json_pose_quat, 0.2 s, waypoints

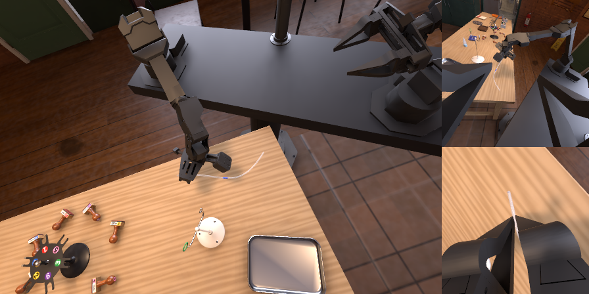R 485 -147 857, 30 -30 -91, -95 -17 -26, 3. L 224 201 1148, 45 -83 -33, -87 -49 2, 66. Camera 615 123 1495, -35 -28 -90, -33 93 -16
{"right": {"position": [0.485, -0.147, 0.857], "rotation": [0.013, 0.734, -0.644, 0.216], "gripper": 0.003}, "left": {"position": [0.224, 0.201, 1.148], "rotation": [0.299, 0.706, -0.409, 0.495], "gripper": 0.066}}

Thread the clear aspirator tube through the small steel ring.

{"right": {"position": [0.490, -0.143, 0.885], "rotation": [-0.089, 0.531, -0.830, 0.145], "gripper": 0.000}, "left": {"position": [0.224, 0.201, 1.147], "rotation": [0.300, 0.707, -0.408, 0.494]}}
